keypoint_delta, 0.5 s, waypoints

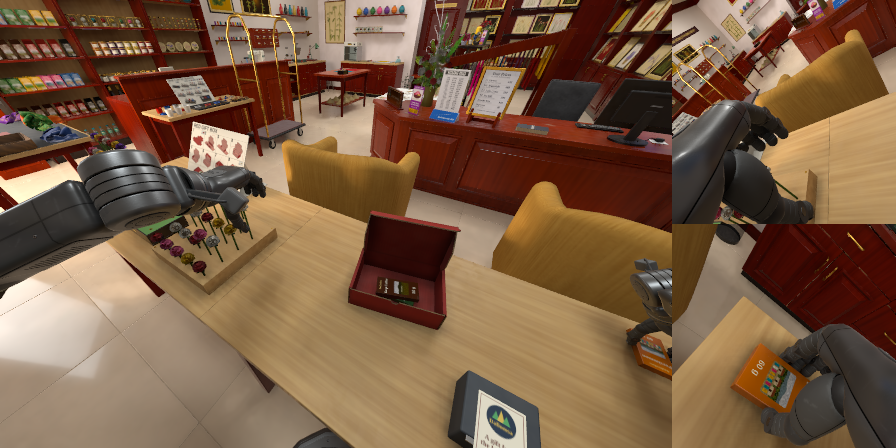R 761 582 227, 0 100 0, 87 0 -49, 53, tips 16 20 124, 21 90 128, 4 86 126, -12 87 122, -28 94 107. L -175 273 377, 8 93 36, -19 37 -91, 71, tips 16 -4 125, 21 -89 125, 4 -89 125, -12 -90 122, -27 -92 108. Base. Head 2 38. Camera 1399, 0 64 77, 100 0 0

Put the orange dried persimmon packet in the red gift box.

R500500501513499493487499508t499511498i500499500m501487498r500498500l500498501 L500500500499502496501498504t500500500i500500500m500500500r500500500l500500500 B500500500
